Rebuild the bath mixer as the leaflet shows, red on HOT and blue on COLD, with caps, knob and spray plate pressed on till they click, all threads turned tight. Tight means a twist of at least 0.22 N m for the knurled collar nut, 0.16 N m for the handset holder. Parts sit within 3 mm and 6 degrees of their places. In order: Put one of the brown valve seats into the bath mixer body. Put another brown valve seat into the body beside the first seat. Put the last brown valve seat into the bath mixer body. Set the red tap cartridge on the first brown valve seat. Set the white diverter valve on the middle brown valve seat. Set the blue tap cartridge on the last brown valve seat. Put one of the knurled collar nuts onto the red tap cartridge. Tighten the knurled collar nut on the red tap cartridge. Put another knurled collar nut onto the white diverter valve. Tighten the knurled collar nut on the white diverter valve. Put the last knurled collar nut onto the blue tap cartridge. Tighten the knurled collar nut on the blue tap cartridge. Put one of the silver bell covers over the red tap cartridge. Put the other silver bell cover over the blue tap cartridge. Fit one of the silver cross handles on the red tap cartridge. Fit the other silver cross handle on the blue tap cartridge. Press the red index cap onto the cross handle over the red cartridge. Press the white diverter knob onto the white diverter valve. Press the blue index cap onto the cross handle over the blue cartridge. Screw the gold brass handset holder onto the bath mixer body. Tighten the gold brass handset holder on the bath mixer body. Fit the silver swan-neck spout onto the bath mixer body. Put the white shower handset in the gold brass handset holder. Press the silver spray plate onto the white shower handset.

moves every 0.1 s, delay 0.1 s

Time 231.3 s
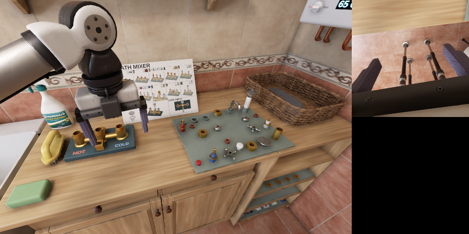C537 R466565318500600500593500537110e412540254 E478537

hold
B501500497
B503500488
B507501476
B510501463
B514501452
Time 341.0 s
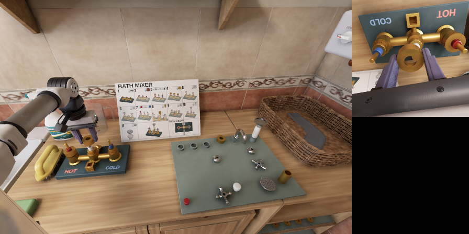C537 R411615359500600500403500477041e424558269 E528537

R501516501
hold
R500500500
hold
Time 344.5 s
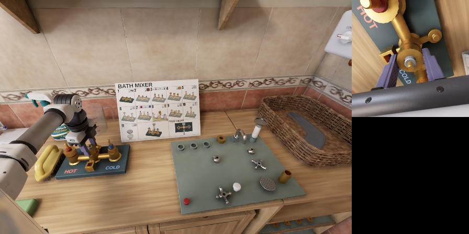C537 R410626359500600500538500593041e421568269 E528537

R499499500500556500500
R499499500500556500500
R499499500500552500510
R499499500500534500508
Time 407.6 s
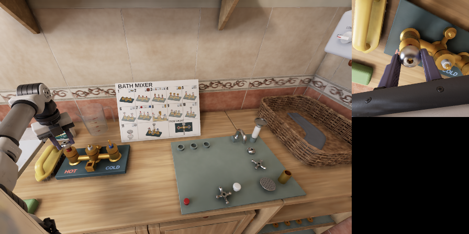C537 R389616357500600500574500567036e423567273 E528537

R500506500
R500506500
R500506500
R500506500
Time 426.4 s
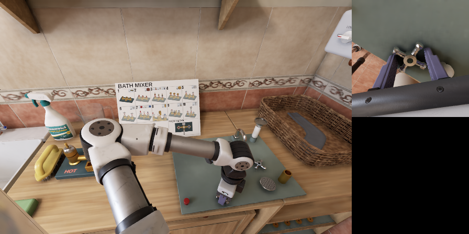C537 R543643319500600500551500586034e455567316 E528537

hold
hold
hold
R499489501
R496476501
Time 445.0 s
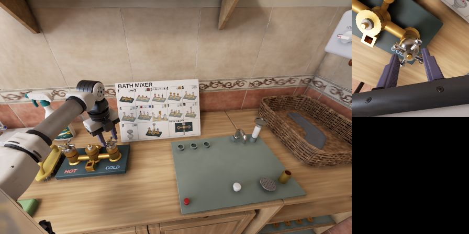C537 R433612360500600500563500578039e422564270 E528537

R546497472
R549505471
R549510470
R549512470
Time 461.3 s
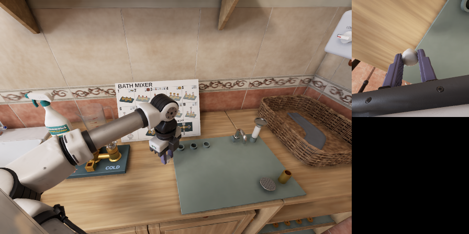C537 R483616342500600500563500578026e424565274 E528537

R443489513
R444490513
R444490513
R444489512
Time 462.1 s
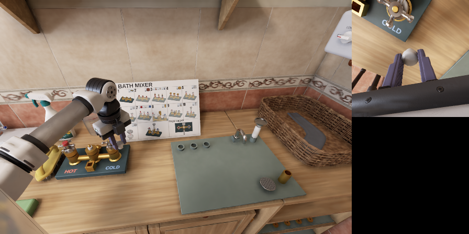C537 R441608352501600500563500578026e421564265 E528537

R444493513
R445498512
R449504512
R462512509
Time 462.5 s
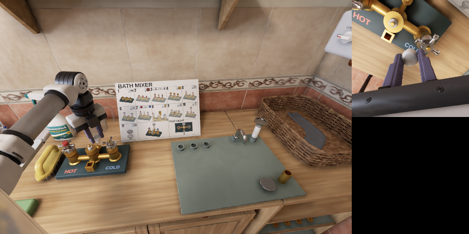C537 R418606357501600500563500578026e422564269 E528537

R477517506
R491514503
hold
hold
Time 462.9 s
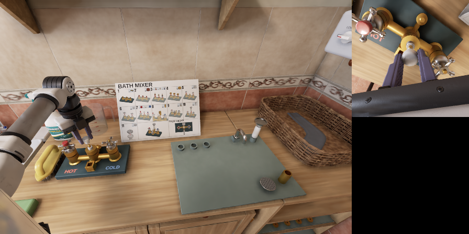C537 R410611359500600500563500578026e422566270 E528537

hold
R500504500
R501509500
R501511500
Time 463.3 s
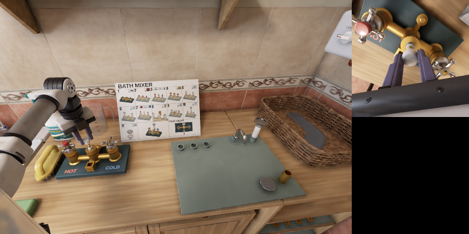C537 R410612359500600500563500578026e422567270 E528537

R500509500
R500507500
R500506500
R500507500
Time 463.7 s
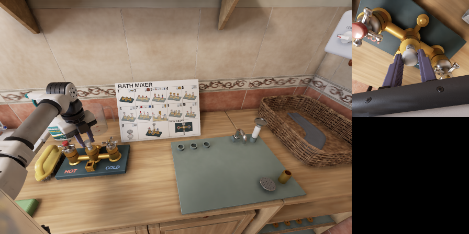C537 R410616359500600500563500578026e422569270 E528537

R500507500
R500508500
R500511500
hold
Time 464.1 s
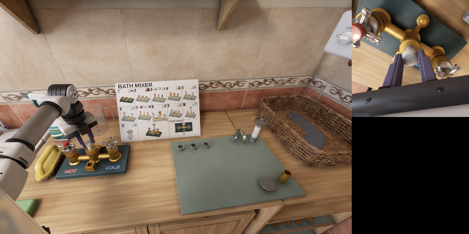C537 R410617359500600501563499578026e421570270 E528537

hold
R500505499
R500500499
R500499499
hold
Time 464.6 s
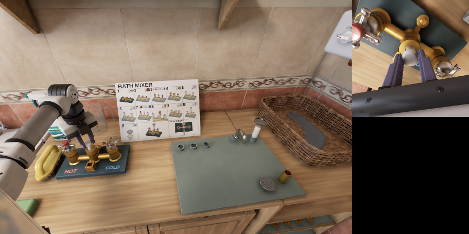C537 R410617359500600501563500578026e421569269 E528537

hold
R500499499499500500510
hold
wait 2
R500499500500500500500
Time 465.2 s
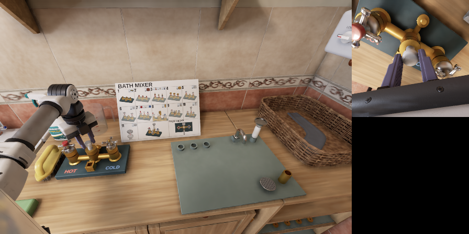C537 R410616359500600500563500578036e421569269 E528537

hold
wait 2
R504488500
R511478499500499500500
R529475498500497500500
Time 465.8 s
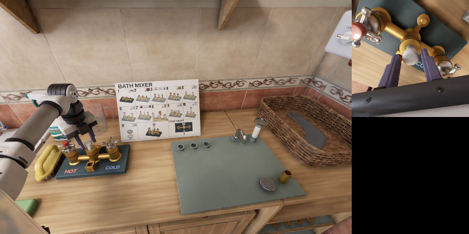C537 R411614359500600500563500578036e422567269 E528537

R545482496500496500500
R557490496500495500500
R560497496500495500500
R562502495500495499500
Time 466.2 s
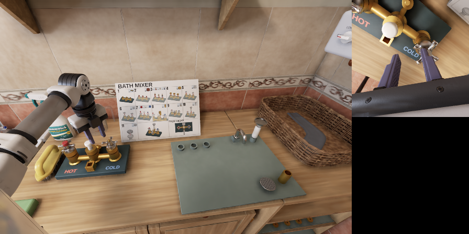C537 R429607357499600500558500581036e422564268 E528537

R562503495500495499500
R562503495500494499500
R562503496500494499500
R562503496500495499500
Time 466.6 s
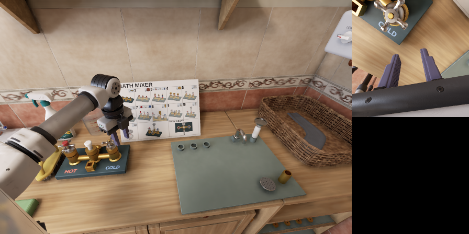C537 R454608355500600500552500586036e423562272 E528537

R562503495500495500500
R562503495500495500500
R561503495499495499500
R561503495499495499500
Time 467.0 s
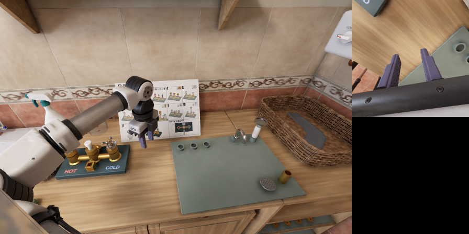C537 R478610353499600500546500589036e427560281 E528537

R561503495500494499500
R562503496501494500500
R562503495500495499500
R562503495500495499500
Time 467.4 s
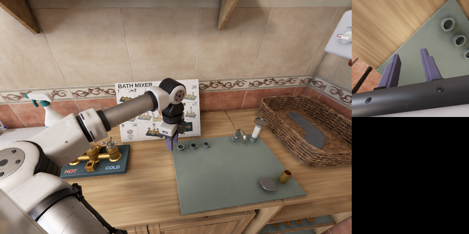C537 R503611351499600500538500592036e436557294 E528537

R561504495500495499500
R561503495500495500500
R561503495500495500500
R561503495500495500500
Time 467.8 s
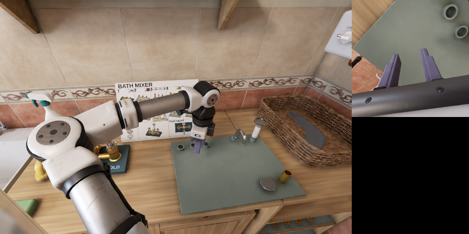C537 R527612349499600500532500595036e449555309 E528537

R561503495500495499500
R562503495500494499500
R561503495500494499500
R561503495500495500500
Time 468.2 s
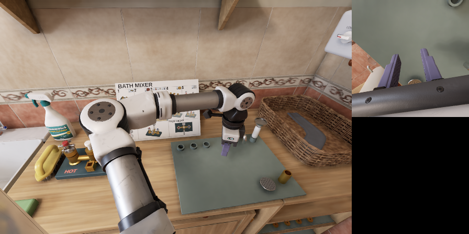C537 R552613347499600500524501597036e468553321 E528537

R561503495501495499500
R561505495501495499500
R561506495500495499500
R560508495500495500500
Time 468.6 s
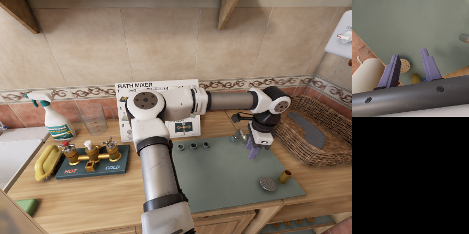C537 R579615345500600500516500599036e490553329 E528537

R560511495500495500500
R558515495501495500500
R555518496501495499500
R550524496501495499500
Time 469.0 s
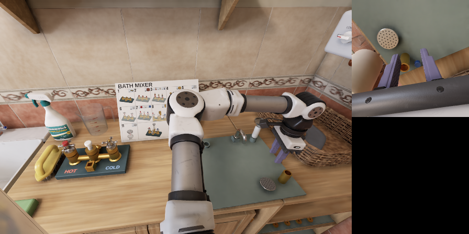C537 R599620343499600500510500599036e513557331 E528537

R542530497500496499500
R529532498
R515529499500499500500
R505518500
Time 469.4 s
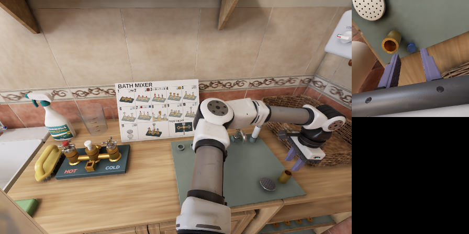C537 R614631342500600499506501600036e526564331 E528537

hold
hold
hold
hold
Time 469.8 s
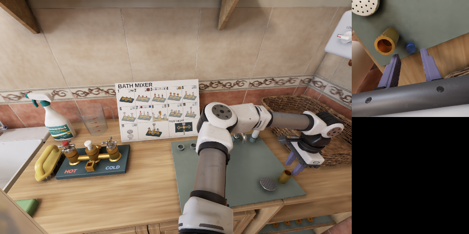C537 R615634342500600500505500600036e526565331 E528537

R500511501
R500521501
R500526500
R500520500
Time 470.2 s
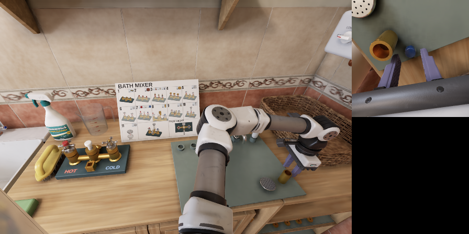C537 R615640342500600500505500600036e527568332 E528537

R500512499
hold
hold
R500499500500500500464
hold
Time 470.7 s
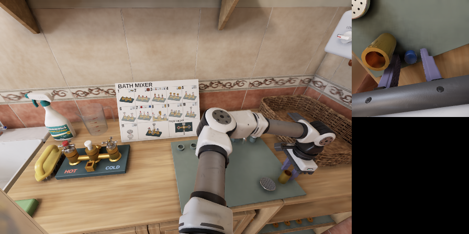C537 R615643342500600500505500600036e527569332 E528537

hold
hold
hold
hold
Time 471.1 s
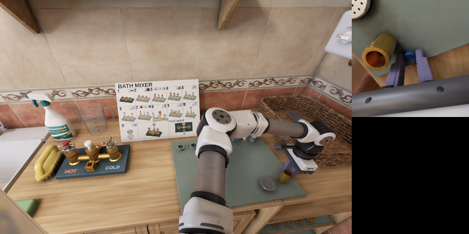C537 R615643342500600500505500600020e527569332 E528537

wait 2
R500489500
R499475500
R493460501
R483455502
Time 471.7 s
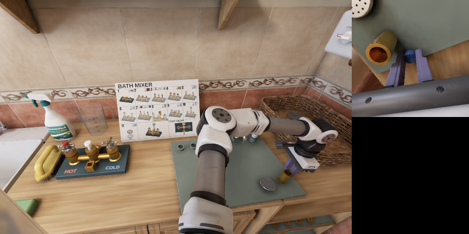C537 R615637342500600500505500600019e525565331 E528537

R467461505
R453473505500500500500
R444484506
R441489506
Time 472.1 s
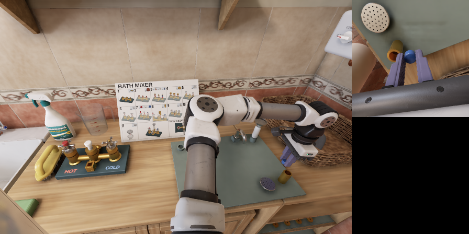C537 R598623344500600501505499600019e508557332 E528537

R441493506
R441494506
R441495506
R440495506
